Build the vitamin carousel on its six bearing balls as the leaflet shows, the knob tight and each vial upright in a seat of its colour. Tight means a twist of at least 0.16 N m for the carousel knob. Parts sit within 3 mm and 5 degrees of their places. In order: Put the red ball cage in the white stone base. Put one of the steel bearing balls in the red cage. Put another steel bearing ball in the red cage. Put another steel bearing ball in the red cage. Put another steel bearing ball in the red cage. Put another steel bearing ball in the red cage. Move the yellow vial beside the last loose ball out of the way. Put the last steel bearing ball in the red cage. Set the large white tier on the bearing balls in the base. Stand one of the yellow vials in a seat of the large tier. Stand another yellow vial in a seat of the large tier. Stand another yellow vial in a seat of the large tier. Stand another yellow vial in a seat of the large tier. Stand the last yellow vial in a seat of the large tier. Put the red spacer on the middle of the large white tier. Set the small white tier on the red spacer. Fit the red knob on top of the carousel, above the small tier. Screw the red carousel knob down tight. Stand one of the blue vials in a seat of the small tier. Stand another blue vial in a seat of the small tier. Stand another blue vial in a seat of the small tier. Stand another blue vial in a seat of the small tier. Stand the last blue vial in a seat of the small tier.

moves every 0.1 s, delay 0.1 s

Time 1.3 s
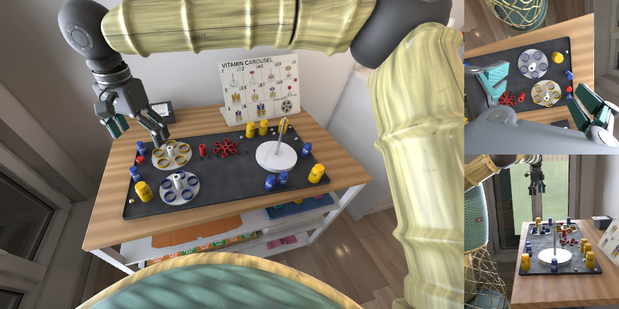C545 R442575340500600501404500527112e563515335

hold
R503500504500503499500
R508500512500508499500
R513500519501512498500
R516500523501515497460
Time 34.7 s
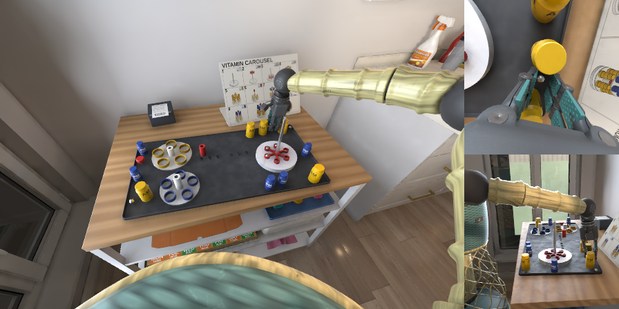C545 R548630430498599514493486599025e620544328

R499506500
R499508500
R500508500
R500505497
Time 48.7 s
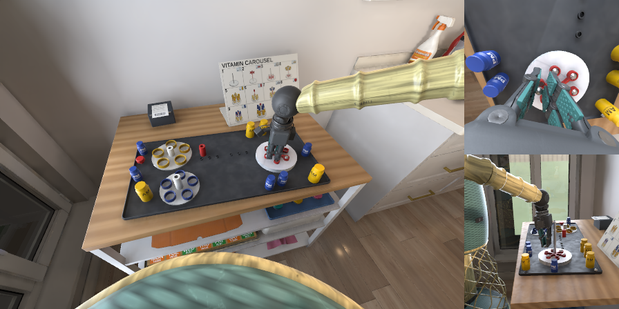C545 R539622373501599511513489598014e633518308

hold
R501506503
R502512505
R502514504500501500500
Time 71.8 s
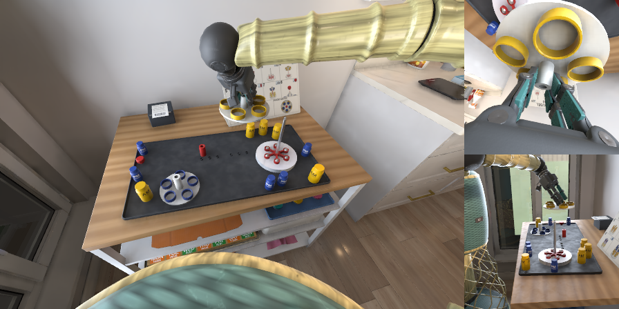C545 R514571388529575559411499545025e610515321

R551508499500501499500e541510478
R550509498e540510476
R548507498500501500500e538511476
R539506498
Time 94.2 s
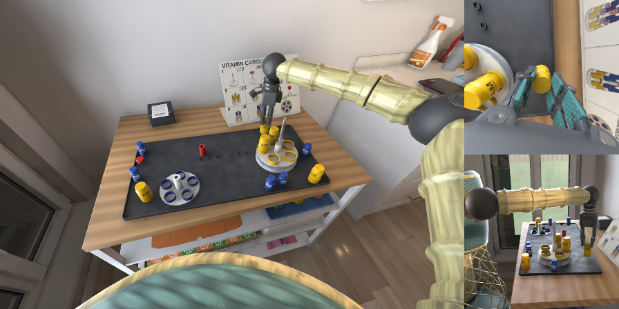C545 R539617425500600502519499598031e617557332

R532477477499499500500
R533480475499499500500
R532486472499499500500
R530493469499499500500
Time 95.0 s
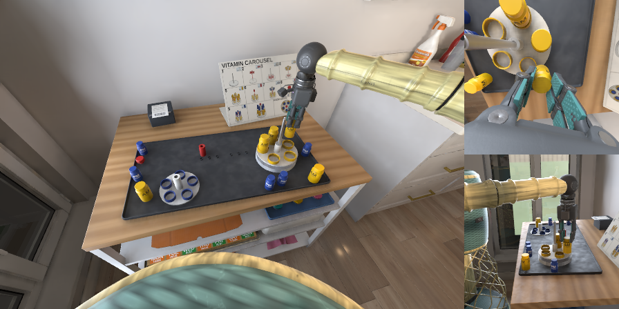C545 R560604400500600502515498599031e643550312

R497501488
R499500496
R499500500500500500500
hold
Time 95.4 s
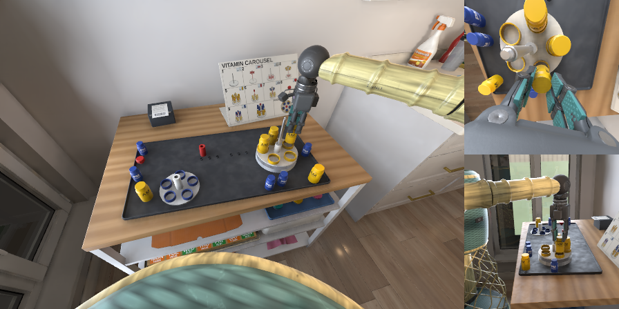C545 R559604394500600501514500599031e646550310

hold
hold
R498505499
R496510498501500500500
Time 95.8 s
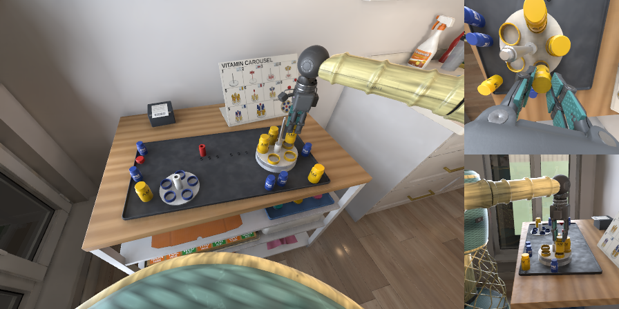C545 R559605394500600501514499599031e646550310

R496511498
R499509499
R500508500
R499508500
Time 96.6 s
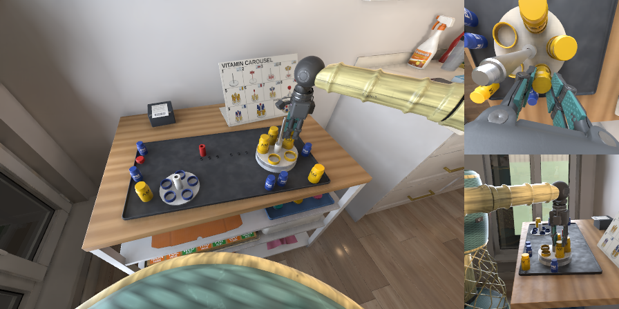C545 R558611393500600502514498599031e646552310

R500500500500500500510
hold
hold
hold
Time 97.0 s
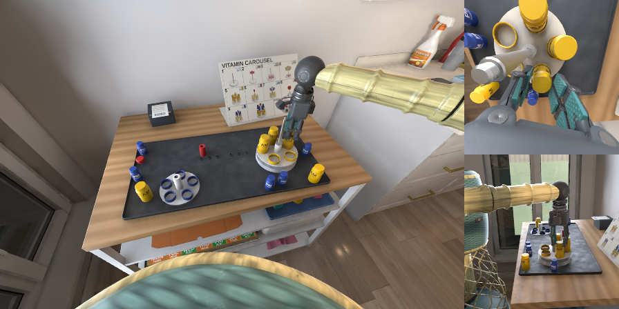C545 R558611393500600502514498599041e646552310

R499500500
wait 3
R503488493500501500500
R507478485500503500500
R515478471500507500500
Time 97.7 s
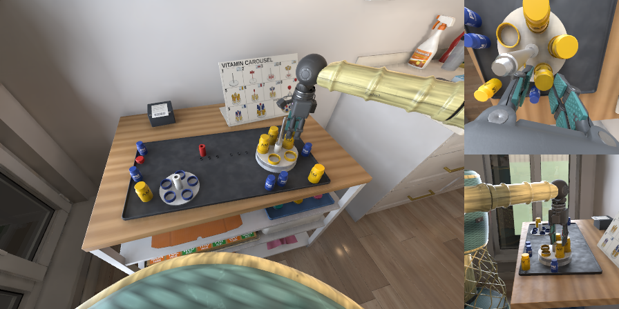C545 R560606390500600502516498599041e648550307

R520487459499510500505
R523496454499510500500e530501463
R523505454499509500500
R522515457499510500500
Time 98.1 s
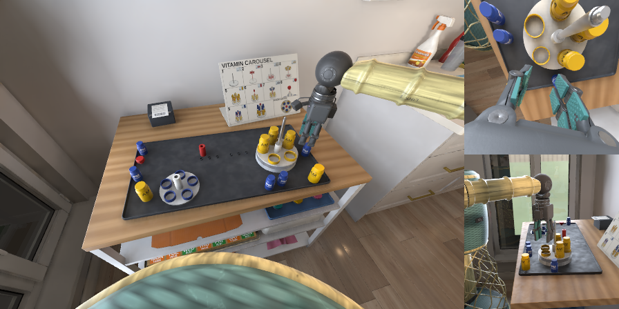C545 R568603374500600502529498596046e657548296

R520522461499511500500
R515522468499509501500
R511517477499506500500
R506509488
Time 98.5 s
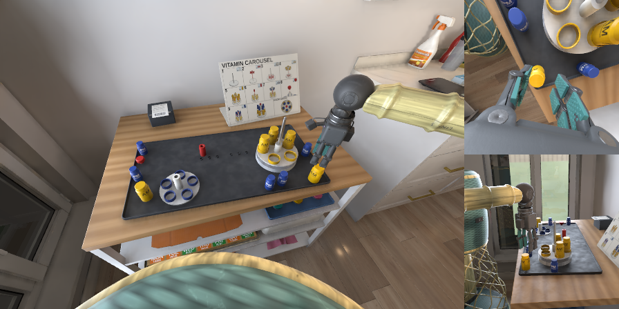C545 R577613357500600502543498590046e669553279

R501502497499501500500
R499500500
hold
hold
hold
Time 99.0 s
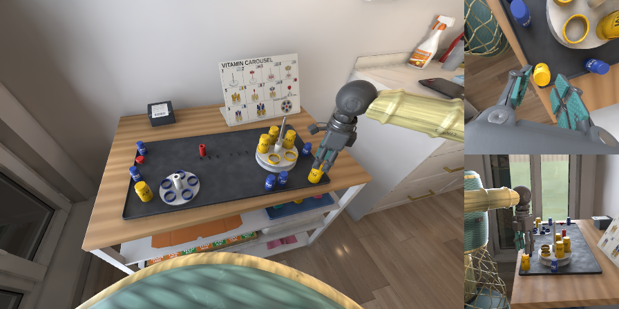C545 R577613357500600501544499590046e670553279

R500508500e501508501
R501516500499499500500
R501518500
R500514501
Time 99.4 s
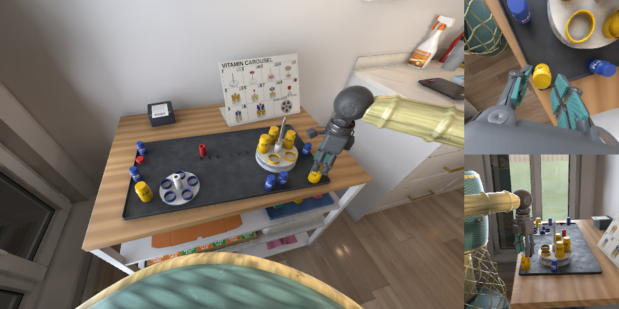C545 R577618357500600500543500590046e670556279

R499507500
hold
hold
R500500500500500500476
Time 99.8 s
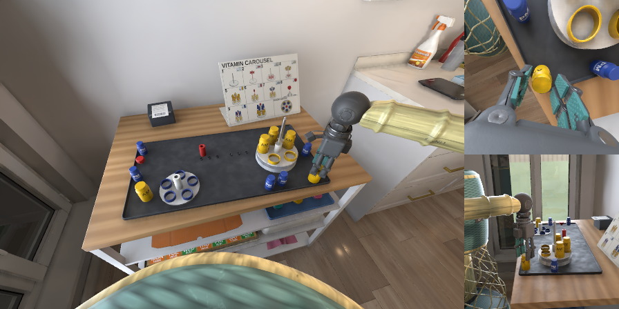C545 R577621357500600500543500590046e670557279

hold
hold
hold
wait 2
R496486504
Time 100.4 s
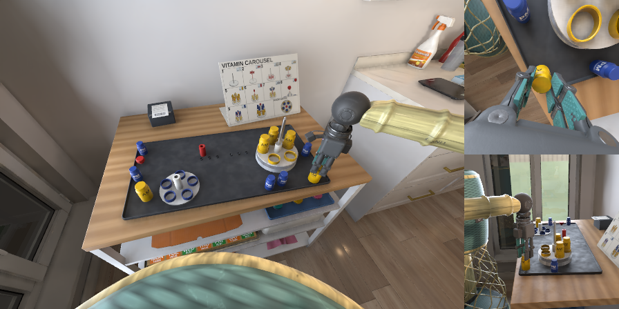C545 R578621357500600500543500590031e670557279

R490473509500501500500
R482467517
R474469524501502500500e480484528
R469477529e475489535
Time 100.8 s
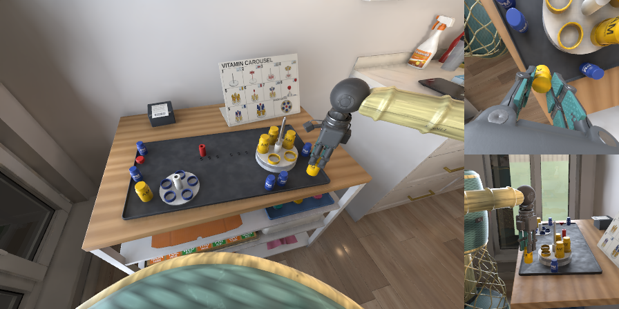C545 R573611361499600500544500590031e666552284

R467486531500502500500
R472494527500502500500
R480498519
R490499509501501500500
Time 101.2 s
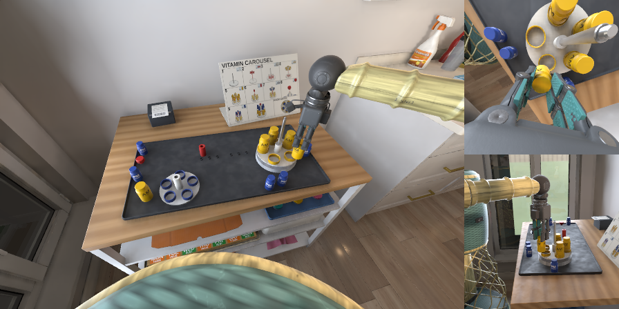C545 R560605373500600500546500589031e655547299

hold
R500500500
hold
hold
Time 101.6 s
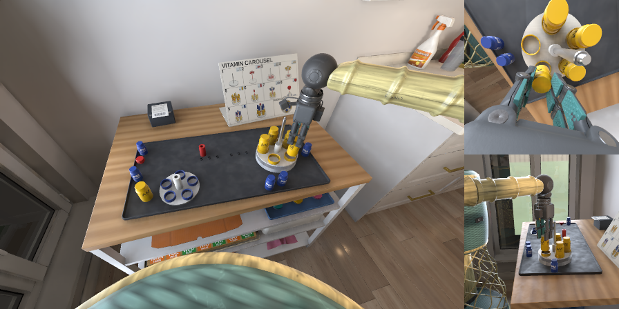C545 R558604376500600501547500588031e653547301

R498505502
R498510503
R498511502
R499509501501500501500
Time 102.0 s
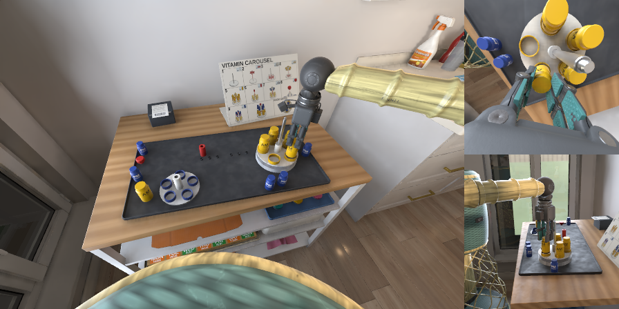C545 R557607376500600500547500588031e652548302

R500508500
R500508500
R499505500
hold
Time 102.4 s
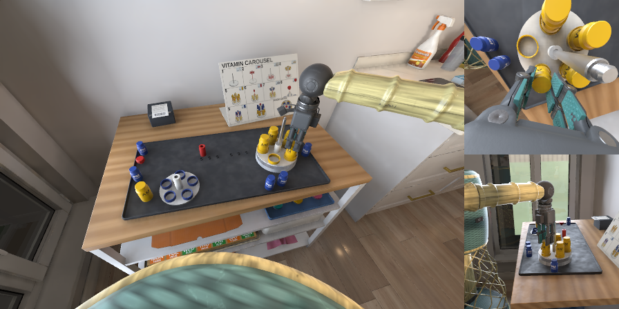C545 R557611377499600501547499588031e653550302

hold
hold
R500500500500500500510
hold
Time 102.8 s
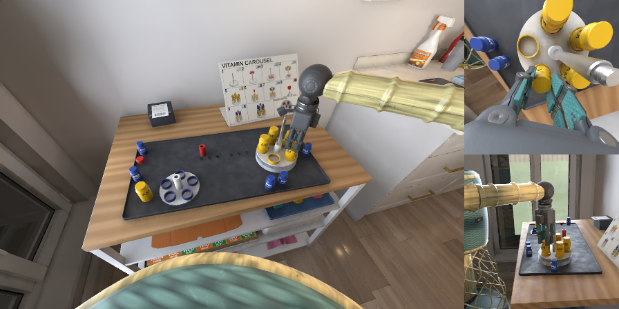C545 R557611377499600501547499588035e653550302

hold
hold
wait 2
R497489492
R493480483e502492495
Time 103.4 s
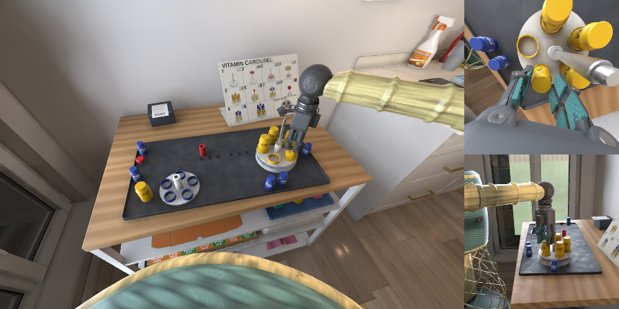C545 R557609375499600501547500588041e653549301

R480483475e497491500
R466492471500499500505e490491508
R455496476e481491518
R449496483e473492526
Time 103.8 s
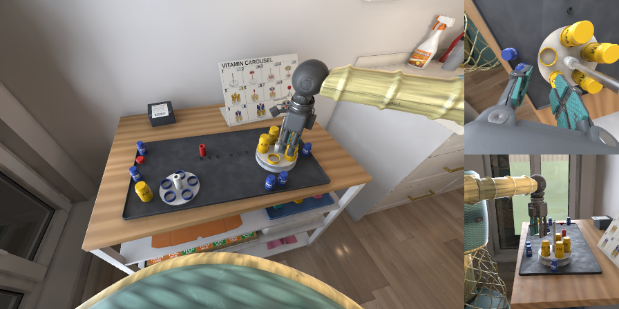C545 R546605365499600502546499589046e652546302

R447496486499500500500e468491529
R447496487e465490529
R447497488e464491528
R447497488500499500500e461492528
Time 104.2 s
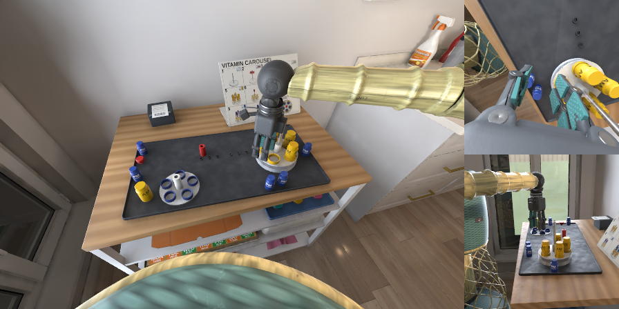C545 R523603358500600501546499589046e638541314

R447498488
R447498488
R448499488
R447500488500499501500e456498523
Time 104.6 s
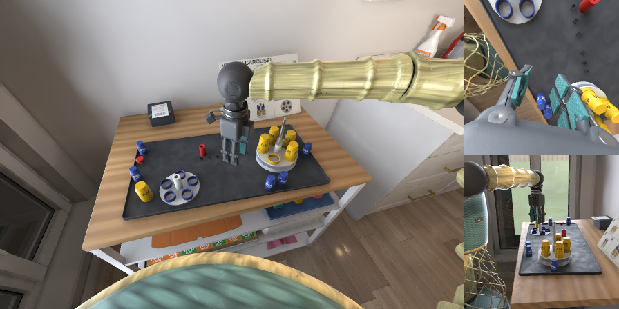C545 R497602352500600501546499589046e615536328

R446502488
R448504489
R448506488
R448509488500499501500
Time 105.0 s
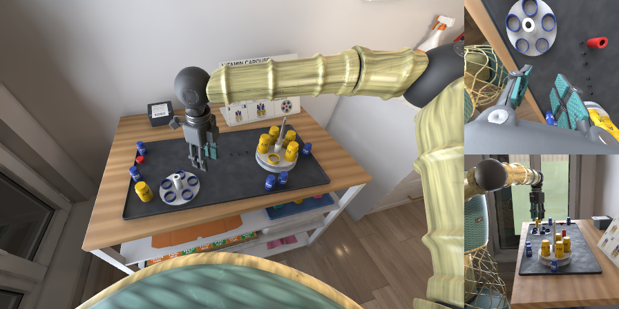C545 R476603347500600501545499589046e599535335

R448510489
R449510489e450505512
R448510488e449506510
R448511488500499500500e448506508
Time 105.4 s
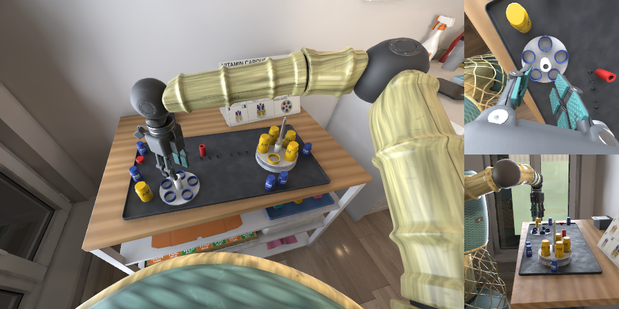C545 R453608342500600500544500590046e576535341

R449511489
R451510489
R460508491
R471506494
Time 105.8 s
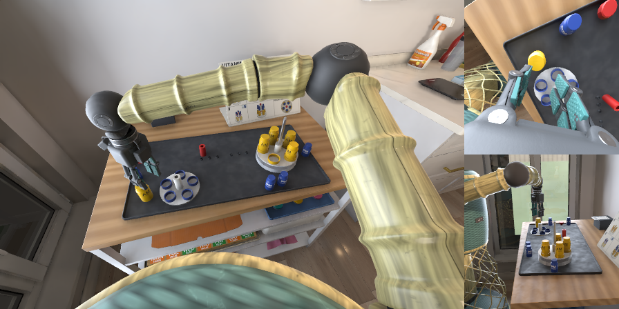C545 R429613336501600500543500590046e548538344

R486503497
hold
hold
R500500500
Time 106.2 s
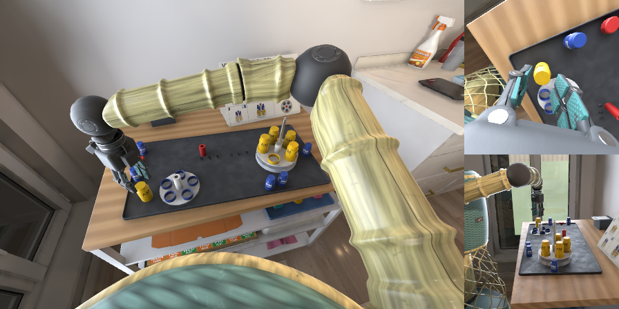C545 R425613335500600500543500590046e544538343

hold
hold
hold
R500508501
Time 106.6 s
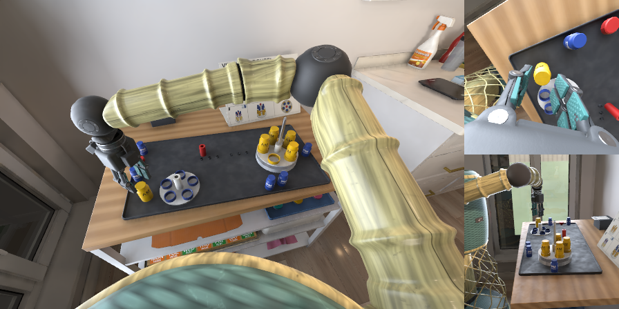C545 R425614335500600500543500590046e544538343

R499516501500499501500
R499517501
R501514500
R501508499
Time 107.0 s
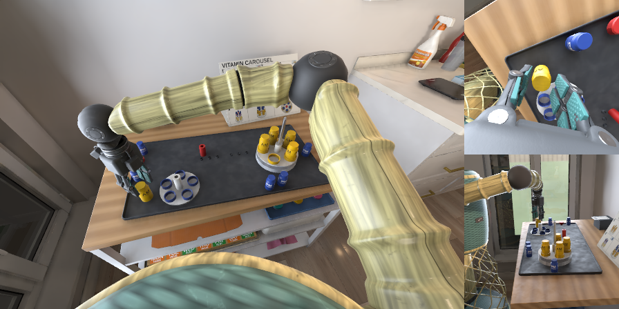C545 R425620335499600500542500591046e544542344

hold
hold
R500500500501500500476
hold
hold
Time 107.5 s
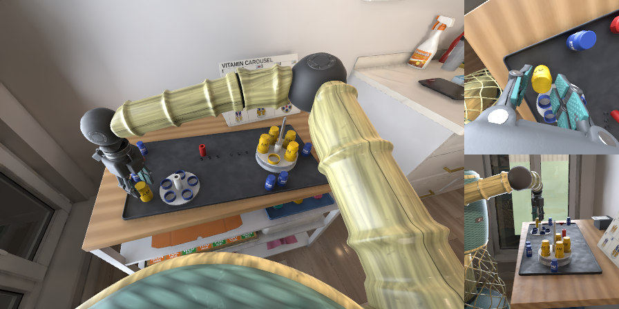C545 R425621335499600501542500591046e544542344

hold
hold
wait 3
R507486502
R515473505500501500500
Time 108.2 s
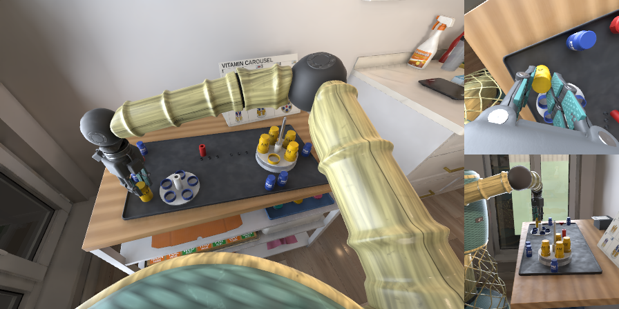C545 R425621335499600501542500591031e544542344

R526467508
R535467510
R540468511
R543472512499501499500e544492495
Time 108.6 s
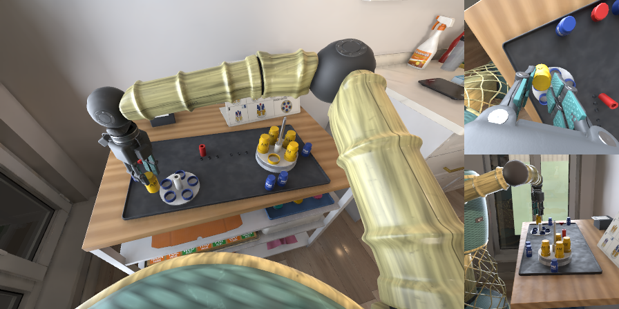C545 R438606340498600501543500590031e561533342

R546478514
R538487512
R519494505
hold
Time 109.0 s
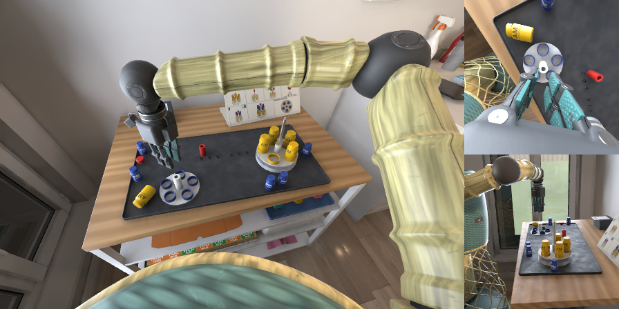C545 R454598345498600501544500590022e575532340

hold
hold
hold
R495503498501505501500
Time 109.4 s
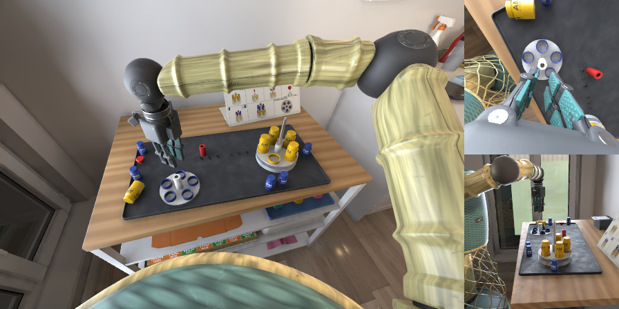C545 R455598345499600501544500590022e576532340

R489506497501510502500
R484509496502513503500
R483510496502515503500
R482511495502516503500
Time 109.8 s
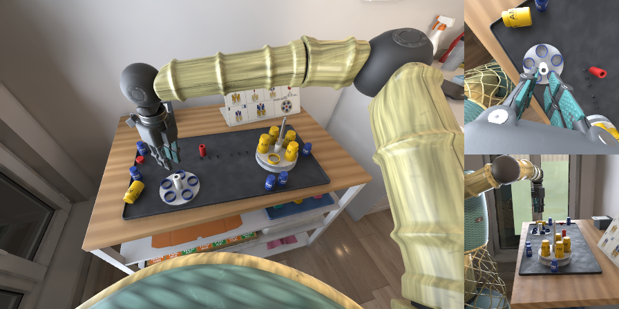C545 R451600344497600503555500583022e573531340

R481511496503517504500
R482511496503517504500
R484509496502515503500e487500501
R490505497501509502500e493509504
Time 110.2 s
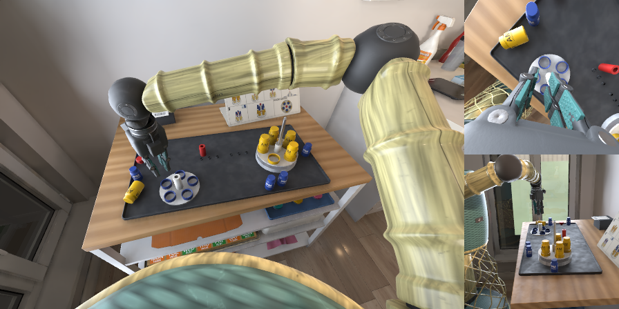C545 R442606341493599508577501564022e565529341

R496502499e500519507
Re503521507
Re503523507
R497501499501502501528e500520506
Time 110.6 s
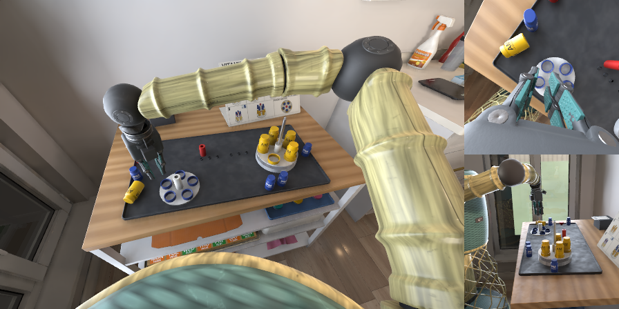C545 R440607341492599509580501560022e565538344

R491506498502508502500e492509503
R484509496502514503500e485500501
R481510495502517503500e482497500
R482511495502517503500e481498500
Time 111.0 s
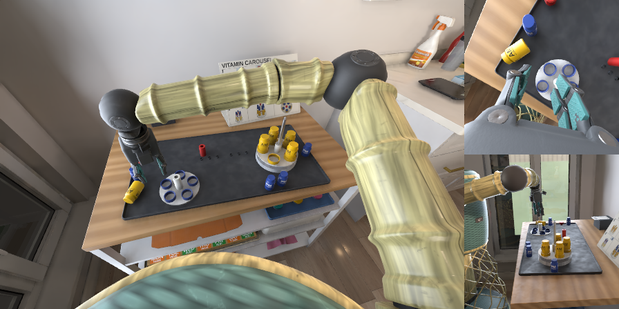C545 R436609340490599512586503550050e562541344

R483511496503516503500
R482510495503516504500
R482510495502516504500
R482511496502516504500
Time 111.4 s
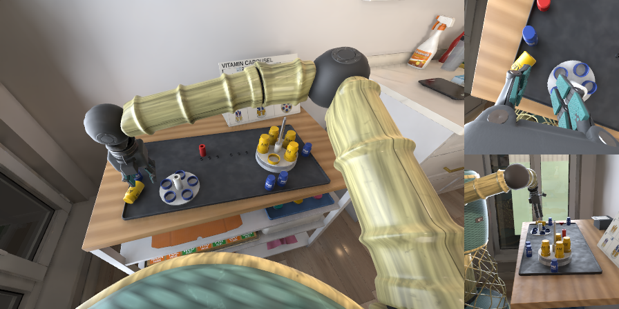C545 R428614338489598518596506527050e553539344

R482511496503517503500
R482510495503517503500
R482510495502516504500
R485509497502514504500
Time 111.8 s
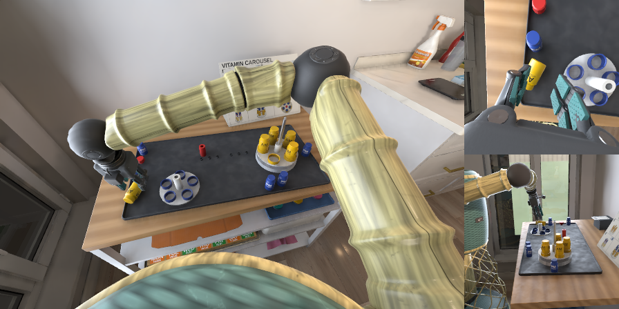C545 R419619336489596524599511499050e541539343

R488507497502511502500
R492504498501507501500
R496502498501503501500
hold
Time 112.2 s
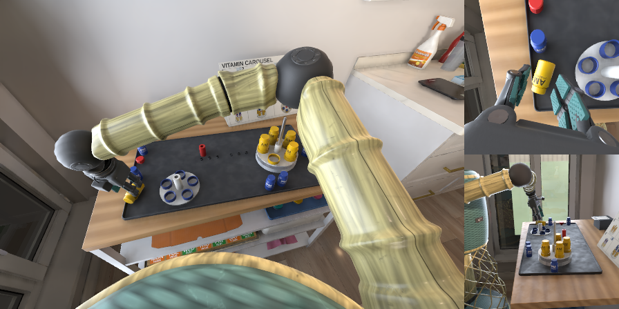C545 R415622335490596528598514485050e535539343

hold
hold
hold
hold
R500507500
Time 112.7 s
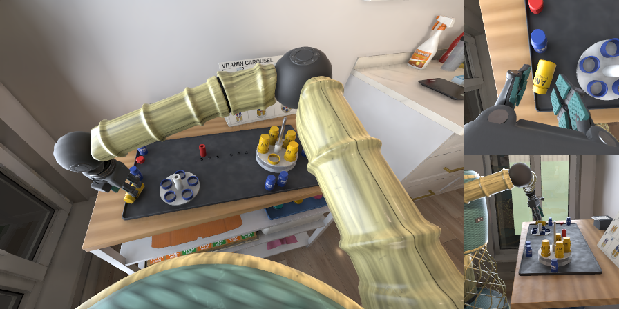C545 R415622335490595528598515484050e535539342

R499515501
R499517501
R500515500
R500513499
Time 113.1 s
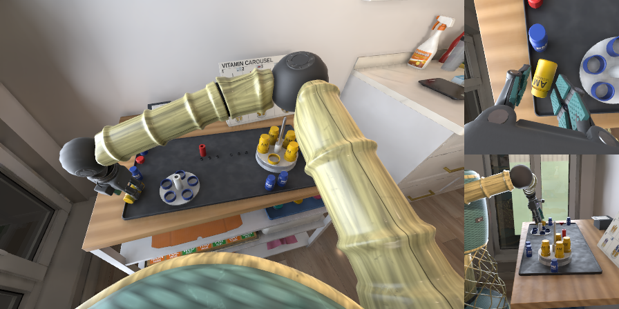C545 R414628335490595528598515484050e534542343

R500512499
R500507500
hold
hold
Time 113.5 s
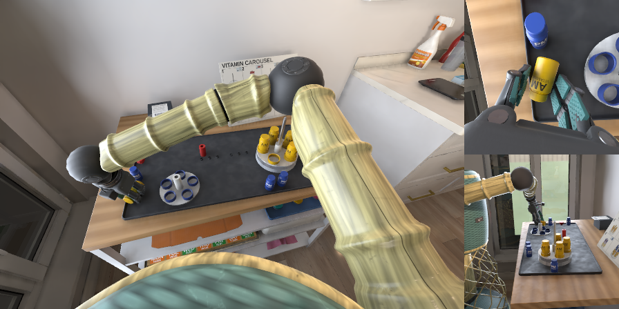C545 R414632335490595528598515484050e533544343

R500500500500500500477
R500500500
hold
hold
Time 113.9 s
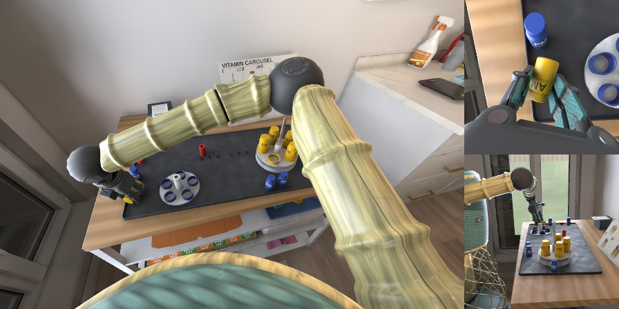C545 R414632335490595528598515484039e533544343

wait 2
R504486501500500499500
R508474502499499498500
R513476502497495495500
R516483503495490491500
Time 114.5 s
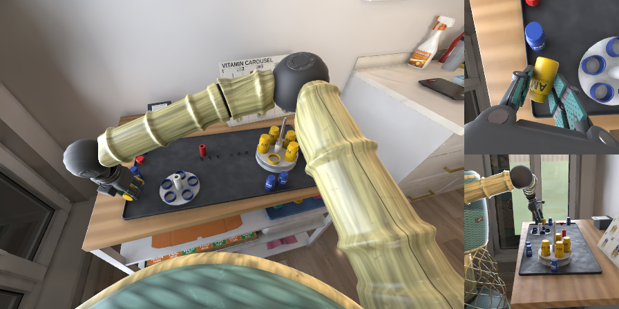C545 R416627335491596528598513485039e536541343

R518484505494488488500
R520484505494488488500
R522483505495488489500
R524482506495488488500e509494499
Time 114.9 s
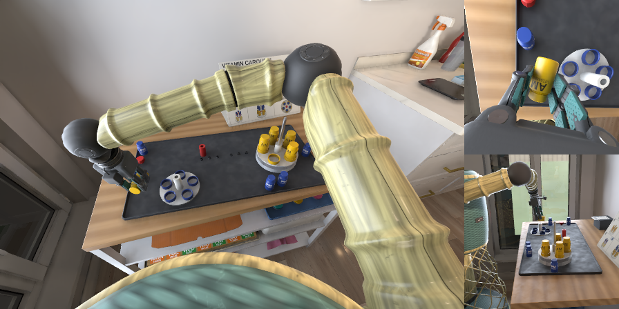C545 R425618337504598519600496504039e541536342

R524483506494488488500
R524486506494488488500
R525487506495488488500
R525489506495488488500
